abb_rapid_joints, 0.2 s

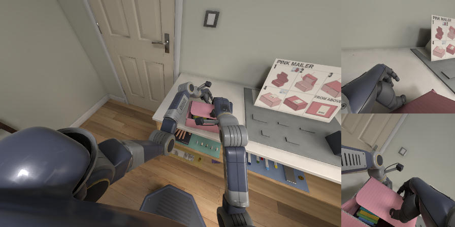R joints -23 18 -4 113 -14 -61 17, 541 -19 165, 55 17 -82, 81 13 57, 27, tips 15 18 125, 15 75 125, 6 43 74, -10 41 66, -21 39 60. L joints -16 50 17 51 23 -58 10, 697 -13 67, 1 -67 -74, -100 -1 0, 26, tips 15 -19 124, 15 -75 126, 7 -44 74, -10 -41 66, -21 -39 59. Torso joints 509. Base. Head 22 50. Camera 104 29 586, 59 24 -77, 38 -93 0
T_ROB_R: MoveAbsJ [-22.9,18.0,-3.9,113.2,-14.4,-60.9,16.8], vmax, fine, tool0;
T_ROB_R: g_MoveTo 26.6;
T_ROB_R: Set_thumb [15.2,17.7,124.7];
T_ROB_R: Set_index [15.1,75.2,125.5];
T_ROB_R: Set_middle [6.2,43.5,74.1];
T_ROB_R: Set_ring [-9.8,40.6,65.6];
T_ROB_R: Set_little [-21.1,38.7,59.8];
T_ROB_L: MoveAbsJ [-16.0,49.9,17.0,51.4,22.9,-58.3,10.4], vmax, fine, tool0;
T_ROB_L: g_MoveTo 26.1;
T_ROB_L: Set_thumb [14.6,-18.6,124.1];
T_ROB_L: Set_index [15.1,-75.2,125.6];
T_ROB_L: Set_middle [6.6,-44.1,73.7];
T_ROB_L: Set_ring [-10.1,-40.6,65.9];
T_ROB_L: Set_little [-21.3,-39.4,59.3];
Set_torso [509.4];
Set_base [0.0,0.0,0.0];
Set_head [22.2,50.0];

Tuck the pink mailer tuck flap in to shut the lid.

T_ROB_R: MoveAbsJ [-22.6,18.7,-3.9,110.9,-14.8,-59.2,16.8], vmax, fine, tool0;
T_ROB_R: g_MoveTo 22.8;
T_ROB_R: Set_thumb [15.4,21.8,124.6];
T_ROB_R: Set_index [14.6,77.0,125.5];
T_ROB_R: Set_middle [6.2,43.5,74.2];
T_ROB_R: Set_ring [-9.8,40.7,65.1];
T_ROB_R: Set_little [-20.8,38.6,59.9];
T_ROB_L: MoveAbsJ [-16.0,49.9,16.9,51.2,22.9,-58.2,10.3], vmax, fine, tool0;
T_ROB_L: g_MoveTo 26.8;
T_ROB_L: Set_thumb [14.7,-17.3,124.8];
T_ROB_L: Set_middle [6.5,-44.3,73.7];
T_ROB_L: Set_ring [-10.1,-40.6,66.0];
T_ROB_L: Set_little [-21.1,-39.5,59.0];
Set_base [0.1,-0.1,0.0];
